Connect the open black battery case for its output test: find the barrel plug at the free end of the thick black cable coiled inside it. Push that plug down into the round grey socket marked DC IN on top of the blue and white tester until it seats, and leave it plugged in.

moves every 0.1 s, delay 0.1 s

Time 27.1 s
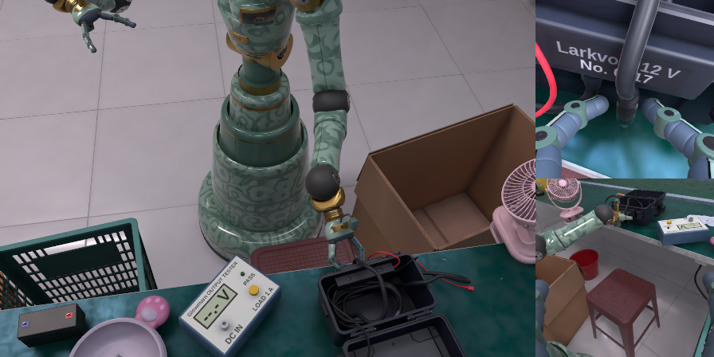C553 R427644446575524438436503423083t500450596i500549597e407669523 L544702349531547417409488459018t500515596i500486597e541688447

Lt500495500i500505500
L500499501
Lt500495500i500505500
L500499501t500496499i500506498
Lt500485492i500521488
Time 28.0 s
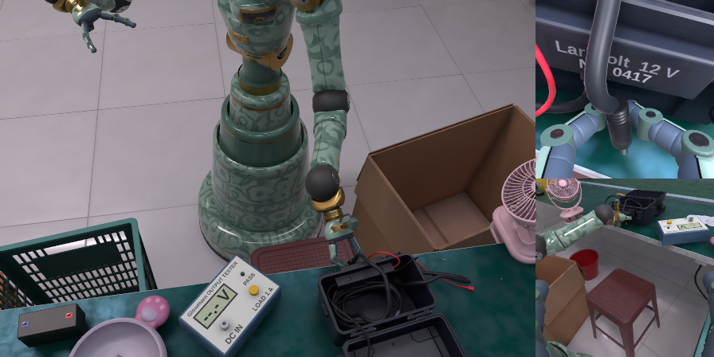C553 R427644446575524438436503423083t500450596i500549597e407669523 L544702349531547417409488459000t500502592i500499593e541688447

L500498502t500485490
L497491505t500502502i500501501
L493483509500501500500t500494498i500512494e503500503
L487476510500503499500t500505503i500496502e504500503
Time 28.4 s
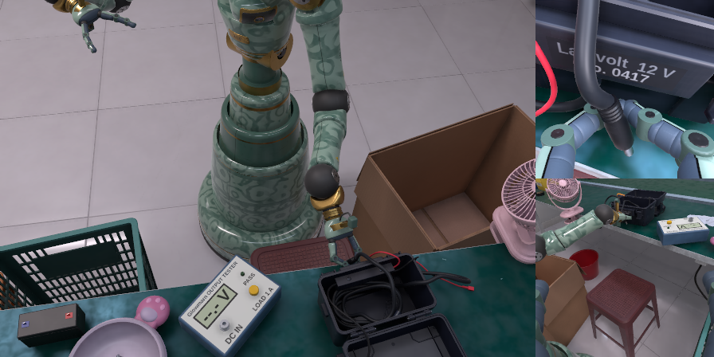C553 R427644446575524438436503423083t500450596i500549597e407669523 L543699350531547417409488459000t500504594i500497595e542689448

L481472508499506499500t500503502i500496502e502499500
L473471502498511498500e502498494
L478480499499510498500i500497501e502497492
L491492499
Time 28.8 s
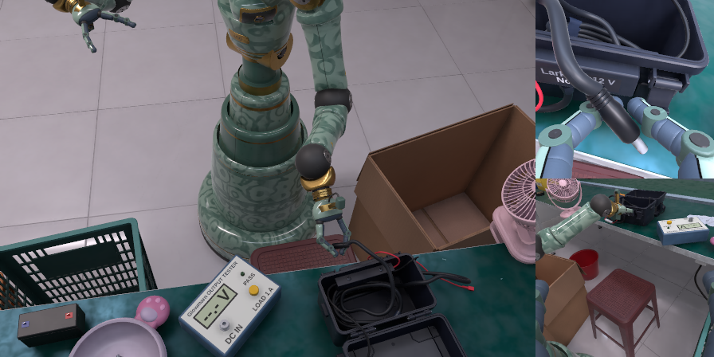C553 R427644446575524438436503423083t500450596i500549597e407669523 L534688352522545413405490471003t500507596i500493597e543688447

hold
hold
Li500501500
hold
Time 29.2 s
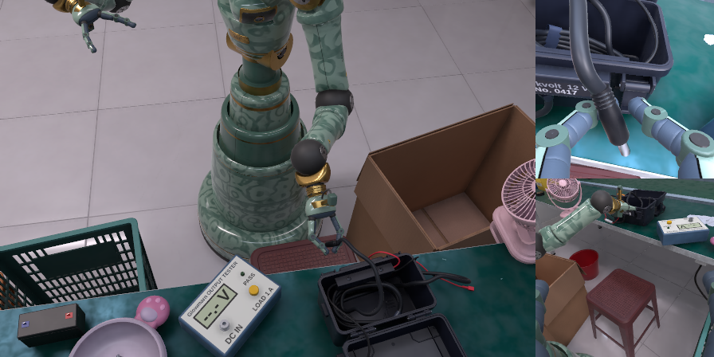C553 R427644446575524438436503423083t500450596i500549597e407669523 L532687352521545413404490472005t500507596i500491597e543688446

L501500501
L503506500i500502499
L505512500
L507516500i500502499
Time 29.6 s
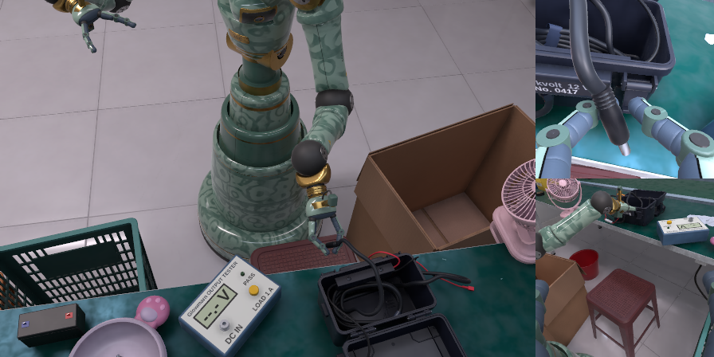C553 R427644446575524438436503423083t500450596i500549597e407669523 L533690352521545413404490472004t500507596i500492597e543688447

L507518499500499500500
L506516499500497500500
L504513499500495500500
L503511499501494501500
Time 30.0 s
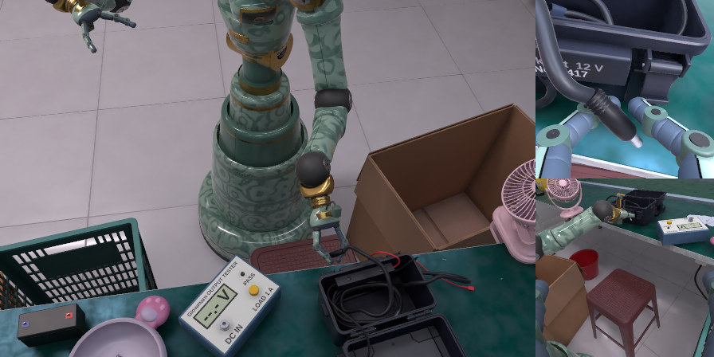C553 R427644446575524438436503423083t500450596i500549597e407669523 L536697351524545414406490468004t500507596i500492597e541689448

L503509498501494501500
L504508498500494500500
L505506497500496500500e497499495
L507504496i500502500
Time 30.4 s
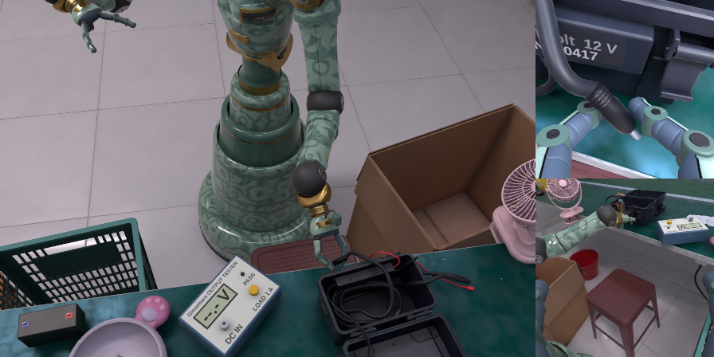C553 R427644446575524438436503423083t500450596i500549597e407669523 L538701350531546417409490461004t500507596i500493597e537689447

L510502495500499500500
L511501495i500501500
L509501495i500499500
L505500497i500499500
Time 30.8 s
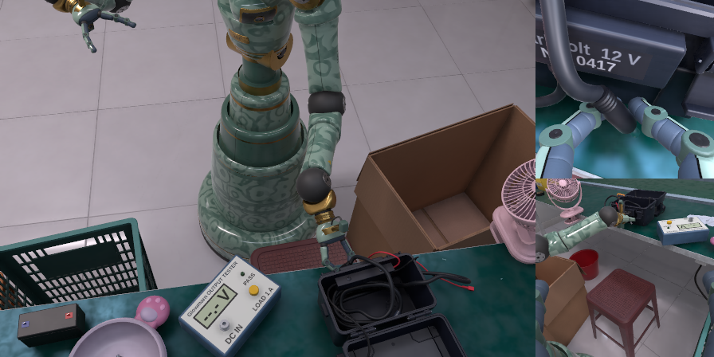C553 R427644446575524438436503423083t500450596i500549597e407669523 L541702348532546417409490460003t500507596i500494597e539688445

L502499500
hold
hold
L501499501500499500500t500506500i500495500
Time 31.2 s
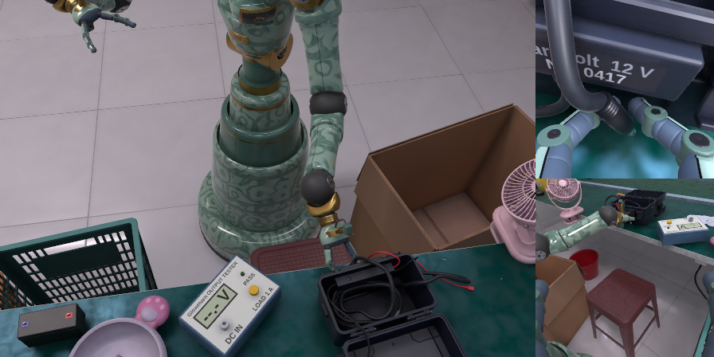C553 R427644446575524438436503423083t500450596i500549597e407669523 L542702347532546417409490460004t500507596i500493597e539688445

L502499501500498501500t500508500i500492500
L503499502500497501500
L504499502500496501500
L504499503500494502500
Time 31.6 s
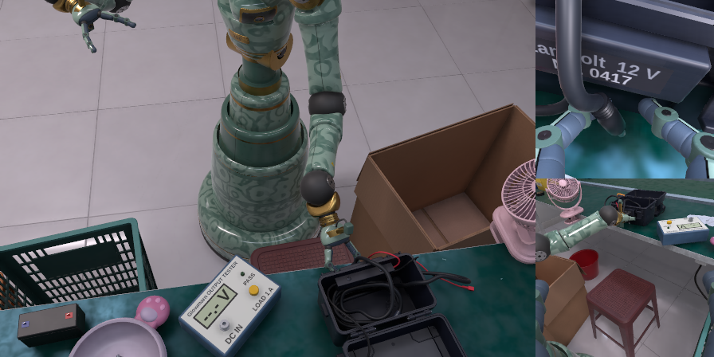C553 R427644446575524438436503423083t500450596i500549597e407669523 L543702347534546418411489457018t500515596i500486597e538688445

L505499503500493502500
L505498504500492502500
L505498505500492502500
L505498505500492502500
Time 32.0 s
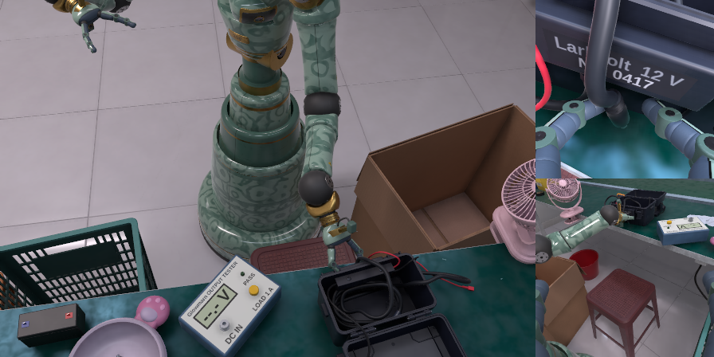C553 R427644446575524438436503423083t500450596i500549597e407669523 L545702349541547422416487447019t500515596i500485597e534689444

L505498505501493501500
L505498505501494501500
L504498504500496501500e500499499
L502498502500498501500e501499499
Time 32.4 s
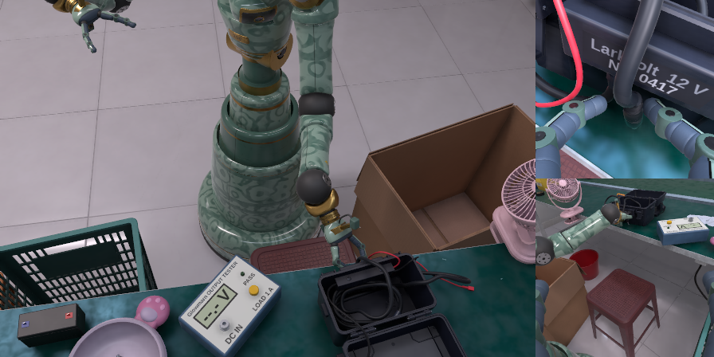C553 R427644446575524438436503423083t500450596i500549597e407669523 L547702351548549427422486439019t500515596i500485597e533689444

Le500500498
hold
hold
L499501500496499501500
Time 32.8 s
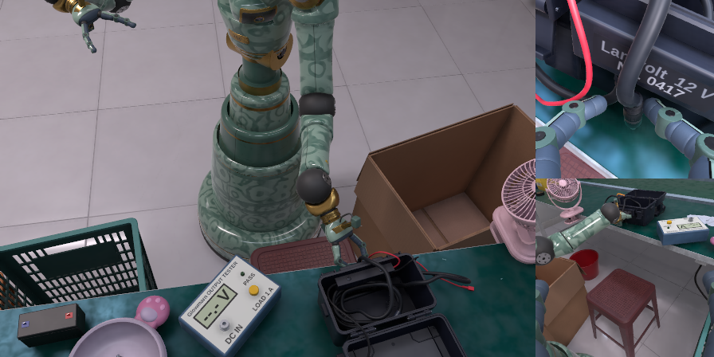C553 R427644446575524438436503423083t500450596i500549597e407669523 L547701351548550428423485438019t500515596i500485597e533689444

L497502500492499502500
L497502500492499502500
L498502500494499502500e491501503
L498501500
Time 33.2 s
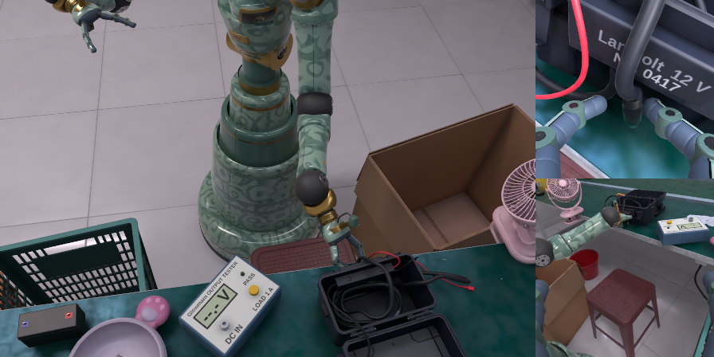C553 R427644446575524438436503423083t500450596i500549597e407669523 L546702350548544424424477439019t500515596i500485597e530689446

L499500501
hold
hold
L501499500t500495500i500505500
L500499499
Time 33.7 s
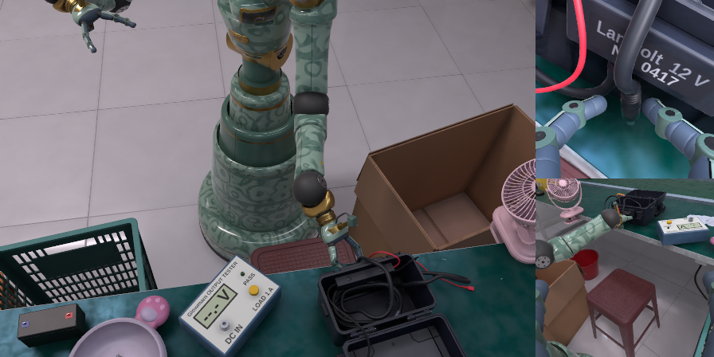C553 R427644446575524438436503423083t500450596i500549597e407669523 L546703350548543424425476439019t500515596i500485597e530690446

Lt500495500i500505500
Lt500498500
Lt500489496i500516493
Lt500479487i500530479
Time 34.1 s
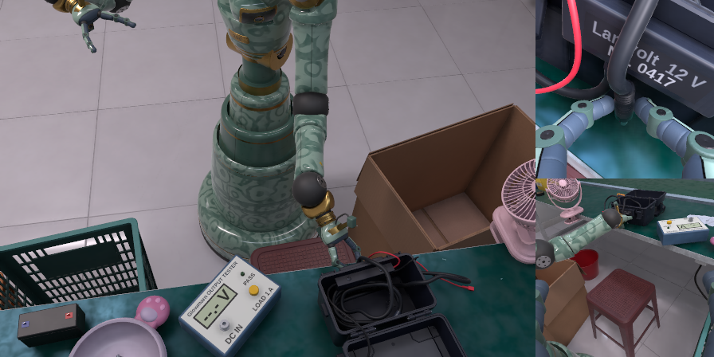C553 R427644446575524438436503423083t500450596i500549597e407669523 L545702350548543424425476439009t500510597i500490597e529689446

Lt500473480i500535468
Lt500476483i500532473
Lt500478485i500531475
Lt500479486i500530476
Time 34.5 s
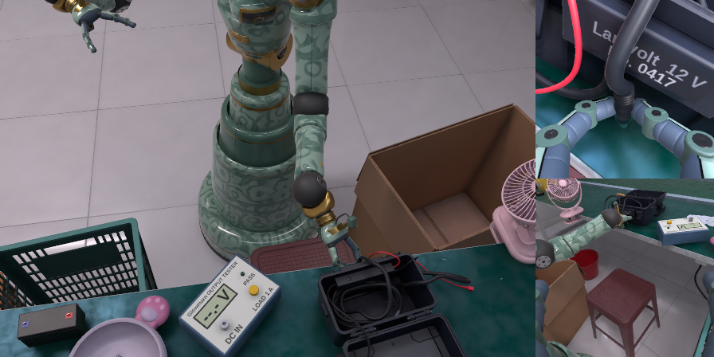C553 R427644446575524438436503423083t500450596i500549597e407669523 L545703350548543424425476439004t500507595i500492596e529689446

L500498502
L498492505
L494484509
L487477510500503499500
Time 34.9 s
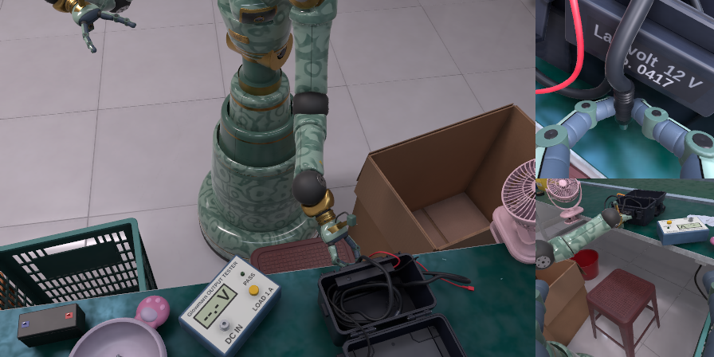C553 R427644446575524438436503423083t500450596i500549597e407669523 L545700351548543424425476439004t500507595i500492596e529690447

L482472509500507498500
L478473503499511497500
L475477497499515496500e507499497
L473480495500517495500e511498493
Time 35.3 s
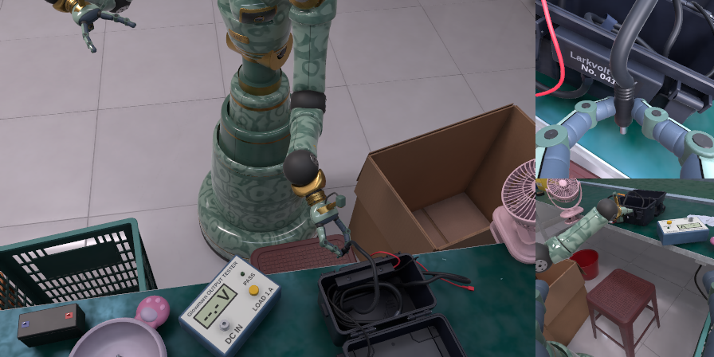C553 R427644446575524438436503423083t500450596i500549597e407669523 L536689353540541418417479449004t500507595i500492596e529690448

L473481494500517495500e509496491
L471482491500517495500e506495487
L469485486500517495500e504493482
L466491479500517496500e499491477
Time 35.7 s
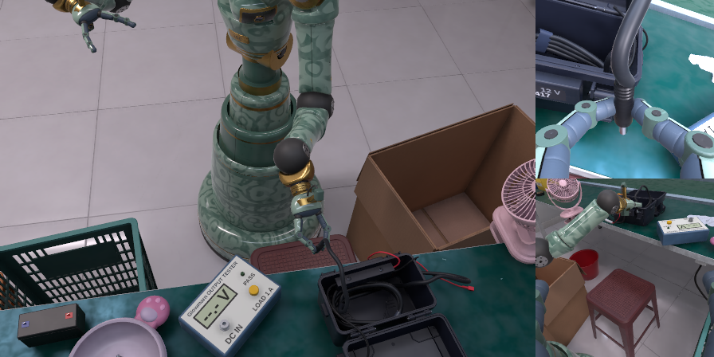C553 R427644446575524438436503423083t500450596i500549597e407669523 L523682349521539410405486472004t500507595i500492596e533688442

L463496472500517496500e495487473
L462499469500516496500e492485470
L462500469499516496500e490483469
L463499470499516496500e489481470
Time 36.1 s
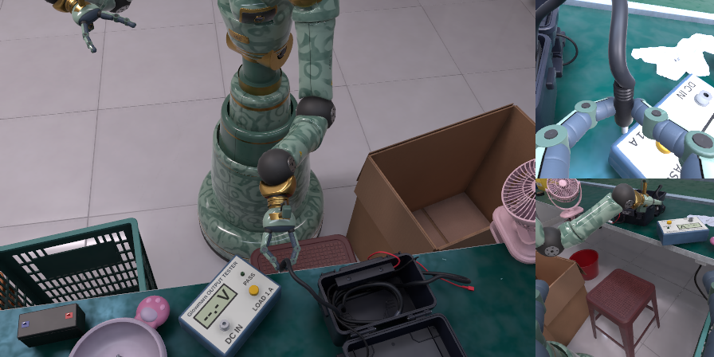C553 R427644446575524438436503423083t500450596i500549597e407669523 L504681335498538407400493500004t500507595i500492596e530682430

L465499471500515496500e487478471
L470500475500512496500e487479475
L476502481500510497500e487481480
L483505487500508498500e489485486
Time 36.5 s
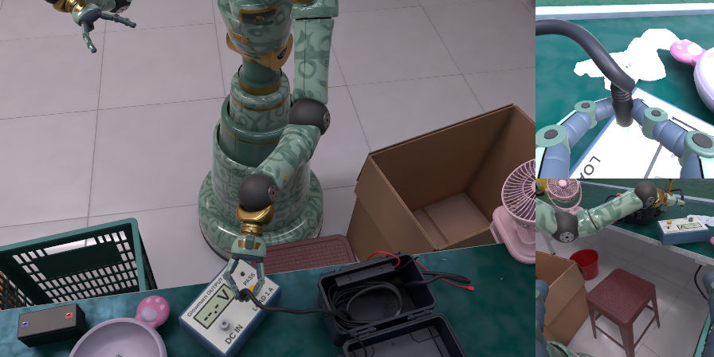C553 R427644446575524438436503423083t500450596i500549597e407669523 L490681324483539409402499518004t500507595i500492596e524673420

L488508491500505499500e491489491
L494511496
L498512500500501500500
L500507501
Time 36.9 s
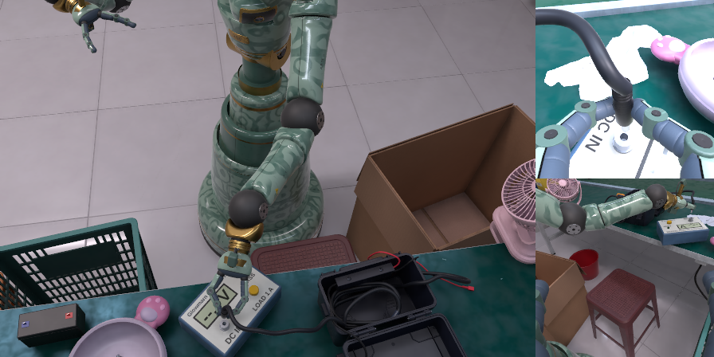C553 R427644446575524438436503423083t500450596i500549597e407669523 L487685321479539410403500523004t500507595i500492596e522671418

hold
hold
hold
L500500501499500497500
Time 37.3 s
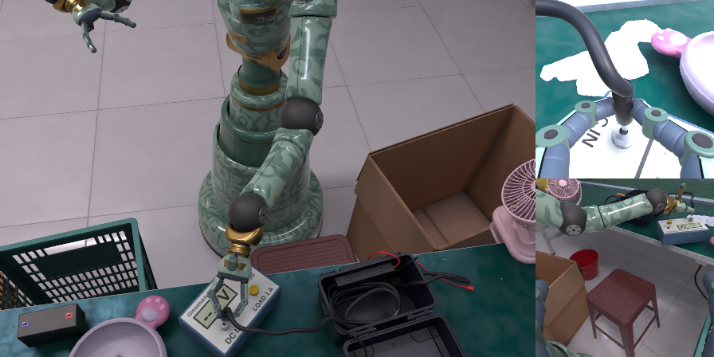C553 R427644446575524438436503423083t500450596i500549597e407669523 L487687321479539410403499523004t500507595i500492596e522671418

L499501500498500494500
L499502500498500494500
L499502501499500495500
hold
